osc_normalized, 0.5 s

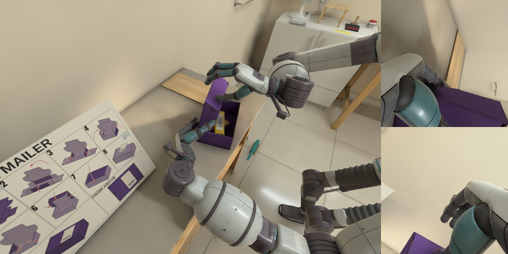R 702 13 1040, 82 -3 -58, 58 -1 82, 54, tips 21 19 153, 30 93 155, 6 93 154. L 726 60 905, -45 -87 20, -65 48 59, 97, tips 21 -2 155, 30 -118 157, 6 -121 155. Base. Camera 640 544 1416, 18 -65 -74, -96 -29 2

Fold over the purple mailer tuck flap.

[-0.246, 0.007, -0.235, 0.001, 0.244, 0.002, 0.10, -0.003, 0.033, 0.000, 0.000, 0.000, 0.000, 0.000, 0.000, 0.000, 0.002, 0.004, 0.000, -0.011, -0.003, -0.017, -0.86, 0.000, 0.060, -0.013, -0.001, -0.039, -0.013, 0.001, -0.019, 0.000, 0.000, 0.000, 0.000]
